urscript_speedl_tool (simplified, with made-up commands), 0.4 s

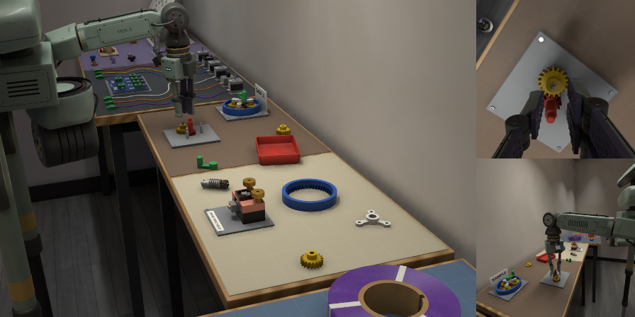R -169 516 1569, 1 100 1, 59 -1 81, 23. Base. Camera 592, -2 39 92, 100 4 0

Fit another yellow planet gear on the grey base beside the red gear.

speedl(in_tool([-0.178, 0.124, -0.068, -0.66, 0.09, 0.63]), a=5)
rq_move(170)
set_base([0.000, 0.000, 0.000])
